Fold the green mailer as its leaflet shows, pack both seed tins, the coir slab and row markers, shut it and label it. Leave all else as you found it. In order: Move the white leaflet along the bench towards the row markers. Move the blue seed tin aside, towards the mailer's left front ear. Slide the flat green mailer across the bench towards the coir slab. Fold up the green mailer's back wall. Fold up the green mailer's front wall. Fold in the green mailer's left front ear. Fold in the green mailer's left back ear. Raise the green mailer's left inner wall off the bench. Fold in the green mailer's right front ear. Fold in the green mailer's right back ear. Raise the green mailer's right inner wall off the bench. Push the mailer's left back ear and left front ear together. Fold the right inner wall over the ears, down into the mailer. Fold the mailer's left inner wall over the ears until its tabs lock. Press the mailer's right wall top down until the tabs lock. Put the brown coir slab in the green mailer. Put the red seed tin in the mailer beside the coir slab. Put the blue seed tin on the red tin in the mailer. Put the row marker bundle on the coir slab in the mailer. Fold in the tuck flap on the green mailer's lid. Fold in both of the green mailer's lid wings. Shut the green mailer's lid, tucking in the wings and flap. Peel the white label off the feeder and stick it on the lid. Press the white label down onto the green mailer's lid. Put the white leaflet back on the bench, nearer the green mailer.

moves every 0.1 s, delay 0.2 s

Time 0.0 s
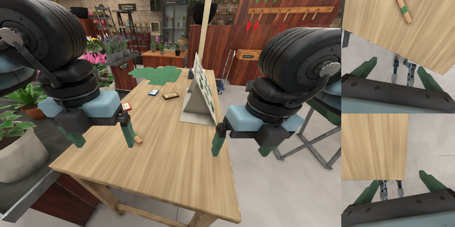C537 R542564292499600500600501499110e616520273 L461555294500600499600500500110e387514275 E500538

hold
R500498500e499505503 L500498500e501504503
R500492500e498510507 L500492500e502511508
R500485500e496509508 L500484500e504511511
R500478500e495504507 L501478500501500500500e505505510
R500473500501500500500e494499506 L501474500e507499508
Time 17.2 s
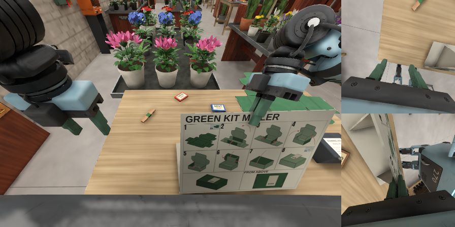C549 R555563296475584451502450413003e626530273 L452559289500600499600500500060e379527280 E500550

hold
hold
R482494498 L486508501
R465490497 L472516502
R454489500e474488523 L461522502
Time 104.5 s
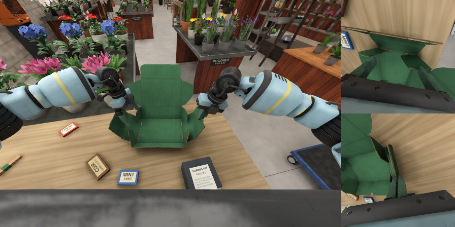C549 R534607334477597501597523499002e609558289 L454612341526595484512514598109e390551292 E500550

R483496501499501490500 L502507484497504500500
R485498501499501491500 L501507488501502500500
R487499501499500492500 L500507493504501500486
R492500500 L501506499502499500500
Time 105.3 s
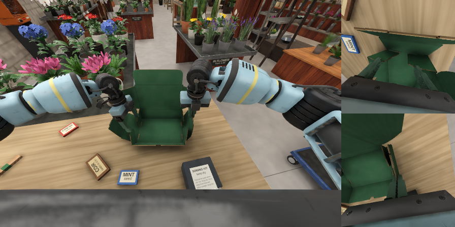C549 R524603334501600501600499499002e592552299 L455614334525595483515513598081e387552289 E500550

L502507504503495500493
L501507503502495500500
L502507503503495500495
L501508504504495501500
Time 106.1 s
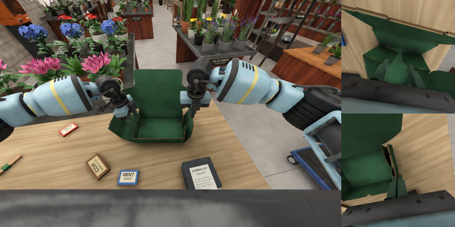C549 R524603334501600501600499499002e592552299 L458616337528596496500504600050e385553289 E500550

L499508503508499500495
L499509502508499501500
L499508502507499501490
L500509501504500500500
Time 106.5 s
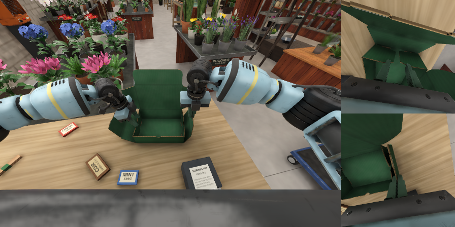C549 R524603334501600501600499499002e592552299 L458617339528596507497494600040e383553287 E500550

L499506501502500500500
hold
hold
R514508501499500512510
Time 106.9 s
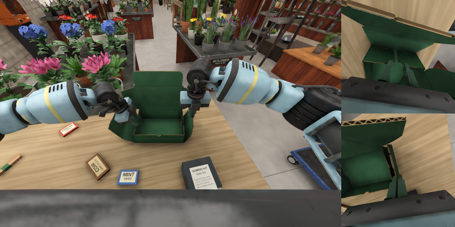C549 R524603334501600500600499499002e592552299 L458618339528595514497486599029e382554285 E500550

R529514502500500524520
R534518502500501525500
R529513501500500520509 L500506501
R520496500500500512500
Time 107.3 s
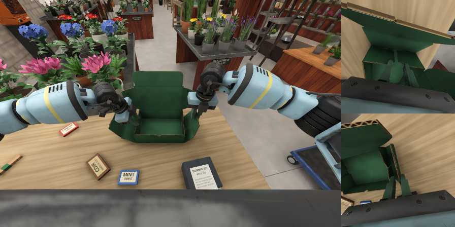C549 R530606334484599500599516499021e604557293 L458618339528595514497486599029e382554285 E500550

R515480502
R517480509502500501500
R523491515504500501500
R524508516506500505500
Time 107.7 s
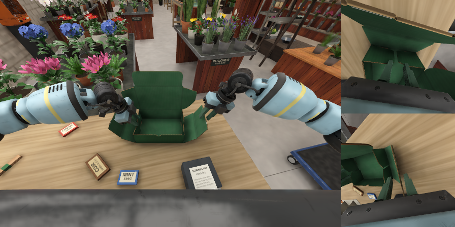C549 R540605334465594501594535498030e616560283 L458618339528595514497486599029e382554285 E500550

R519523513506499509500
R505529509504499507500
R490528505503500504500
R480516502502500501500
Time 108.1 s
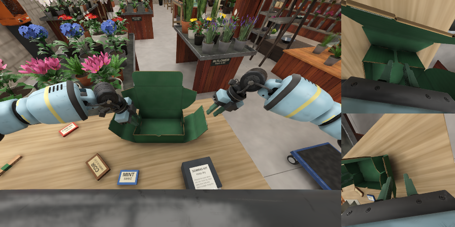C549 R549607340458590508591542502030e622561277 L458618339528595514497486599029e382554285 E500550

R478502501501501498507
R477490501501501492500e485491518
R476486501501502487519e480486524
R472486501502502485500e472486527 Le501498502
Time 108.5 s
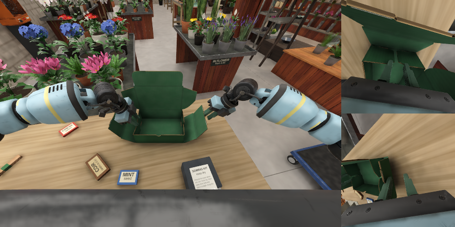C549 R543614341456589511590544503030e619565278 L458618339528595514497486599029e382554285 E500550

R470490501503503483529
R469495501503503481500
R468501501503503481507
R468508502503502486500
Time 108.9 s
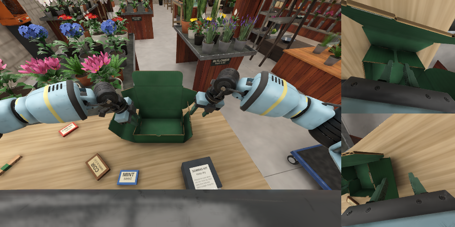C549 R531608341477596515597523501062e607559290 L458618339528595514497486599029e382553285 E500550

R470515501504502491500
R478522501506501496500
R486526501509500499497
R493527501511500500500
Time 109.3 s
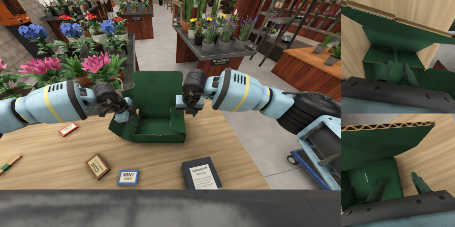C549 R517611341499598521600502498069e589557300 L458618339528595514497486599029e382553286 E500550

R498527501512500500483
R500526501511500500500
R502522501509500500476
R504518501507499500500
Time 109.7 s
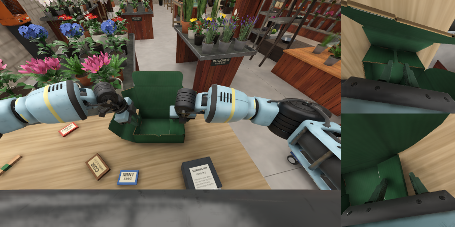C549 R513622341500593536600501498052e586563299 L458618339528595514497486599029e382553286 E500550

R506515501507500499469
R507511501505500500500
R506510501502500500500
hold
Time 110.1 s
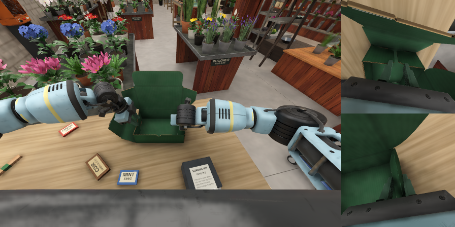C549 R514629342500588548600501498020e588568297 L458618340528595514497486599029e382553286 E500550

hold
hold
R502507501499500499497
R502507501499500499497
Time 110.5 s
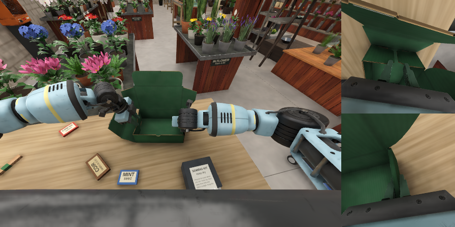C549 R515630341499586550600501499009e590568296 L458618340528595515497486599030e382553286 E500550

R502507501499501500497
hold
hold
hold
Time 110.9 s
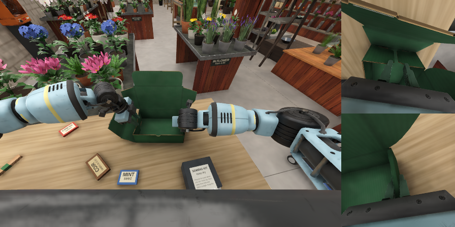C549 R516630341500586551600501499009e590568296 L458618340528595515497486599030e382553286 E500550

hold
hold
R501510501499500498500
R501514501499500497500
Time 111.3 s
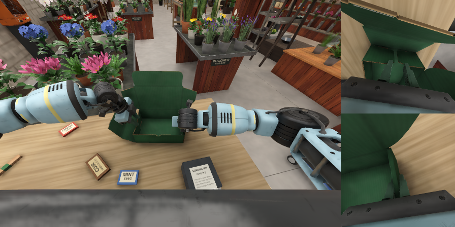C549 R516630341500586551600501499009e589568296 L458618340528595515497486599030e382553286 E500550

R501518501499501497500
R502521501499501496508
R502522501498501494500
R501522501
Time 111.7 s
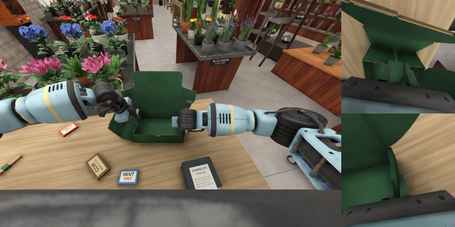C549 R515631342500586551600500499009e589569297 L458618340528595515497486599030e382553286 E500550

R501520502500501495508
hold
hold
R501518503502502496500
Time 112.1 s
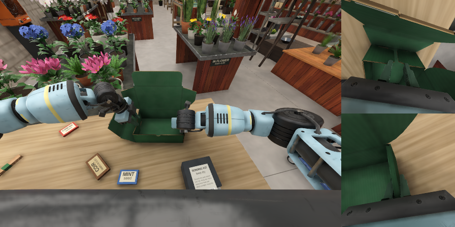C549 R515633342502587549600498500011e587569297 L458618340528595515497486599030e382553286 E500550

R501519503502502496510
R501519503502502496505
hold
R501518503
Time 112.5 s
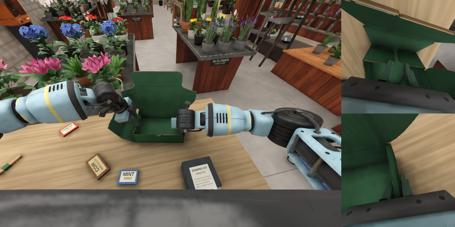C549 R516633342503588548600497500021e587569297 L458618340528595515497486599029e382553286 E500550

hold
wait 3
R502512503 L499495501499501501500
R502506503 L497483501498503503514
R502505503 L493472500497511510500
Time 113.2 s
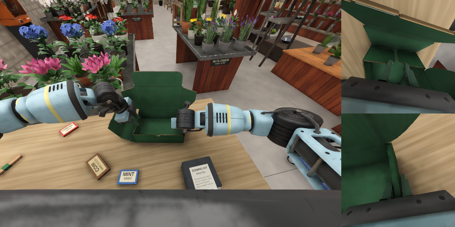C549 R515633341502588548600497501017e587569297 L458618340528595514497486599029e382553286 E500550

L488469498496520516515
L483472498496527517500
L478477500498531514496
L476486502502533507500
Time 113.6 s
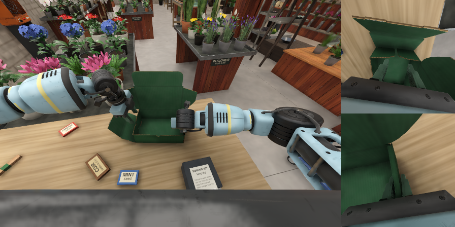C549 R516632341503588548600496500017e587568297 L455607338517598507515491598051e384546288 E500550

L474494504505534499494
L474499504506534495500
L475501504507534493495
L475502503507535492500e479503478
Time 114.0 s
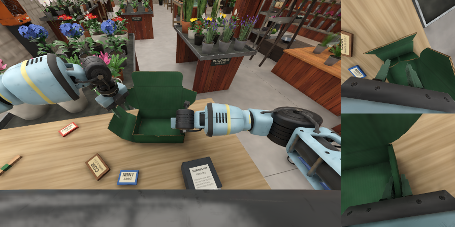C549 R515632341504588548600496500017e587568297 L445600339508600505561491579042e381542286 E500550

L474502503507535492494
L474501503507534492500
L474504504507532492500
L475514506508524490500
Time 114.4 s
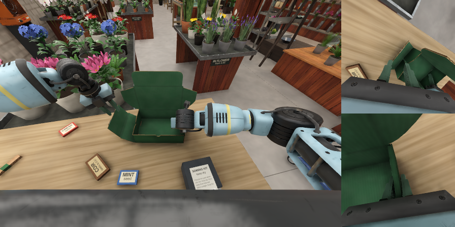C549 R515632341504588548600496500017e587568297 L433600340524597508590475536031e372544276 E500550

L478524508508515489500
L493530507506507492500
L509529504503502496500
L519517502
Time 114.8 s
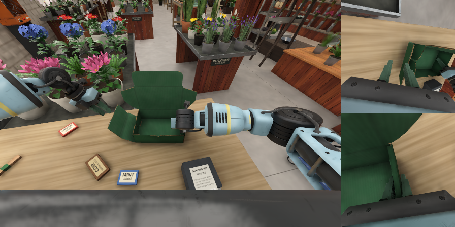C549 R516632341504587548600496500017e587568297 L423605342541591507591459498031e367549269 E500550

R502507502 L522503501501500501505
L523492500502499506500e507491511
L524486500502498511511
L527485501502498515500
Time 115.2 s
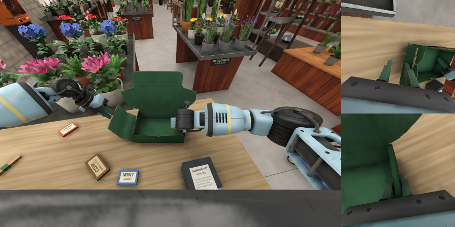C549 R515632341504587548600495500016e587568297 L429612343544589510590457495036e368552271 E500550

L529489501502498517515
L531494501503498518500
L532500501503497518509
L532507500503497515500
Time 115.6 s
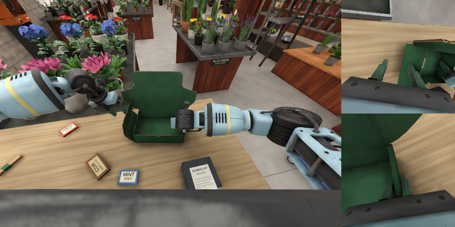C549 R516633341504587548600495500016e587569297 L441606343523596514597477497061e375547280 E500550

L530514500504498510500
L523522500506500505500
L515527500508500501496e510510506
L509527500510500500500
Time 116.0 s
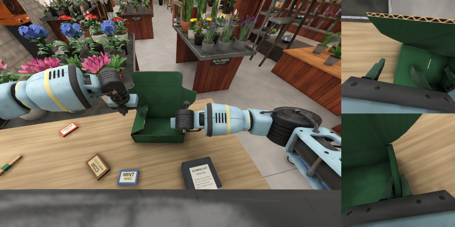C549 R515633341504587548600495500016e586569297 L455609343501598520600499500070e389545292 E500550

L504527500512501500485
L501526500510501499500
L498523500508501499477
L496519501508500500500
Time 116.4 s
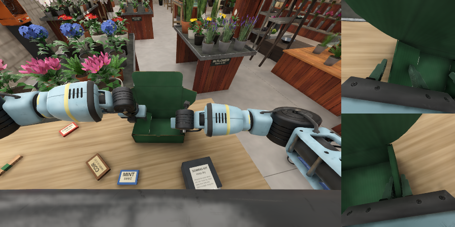C549 R515633341504587548600495500016e586569297 L460620343499593536600500500052e391551293 E500550

L494516500507500500469
L494512500505500500500
L496511500502500500500
L500509500
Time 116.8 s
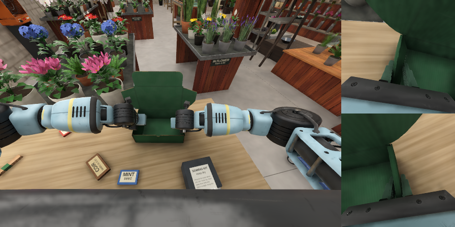C549 R516633341504587549600495499016e586569297 L458627343500588547600500500021e389556291 E500550

hold
hold
L501508500499500501497
L501508500499500501497
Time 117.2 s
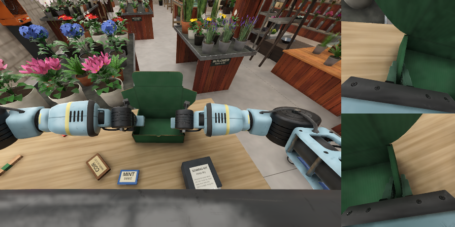C549 R516633342505587549600495499016e586569298 L456628343500587550600499500009e387557290 E500550

L501508500499500500497
hold
hold
hold
